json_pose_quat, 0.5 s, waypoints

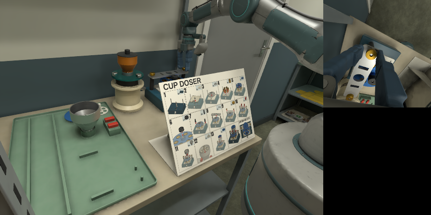R 752 -126 162, -11 -2 -99, -98 -17 11, 36. Base. Camera -3 557 483, 70 -50 -50, -54 -84 8
{"arm": {"position": [0.752, -0.126, 0.162], "rotation": [0.041, 0.764, -0.643, -0.037], "gripper": 0.036}, "base": [0.000, 0.000, 0.000]}

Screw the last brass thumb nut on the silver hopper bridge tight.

{"arm": {"position": [0.757, -0.132, 0.162], "rotation": [0.047, 0.913, -0.404, -0.024], "gripper": 0.000}}
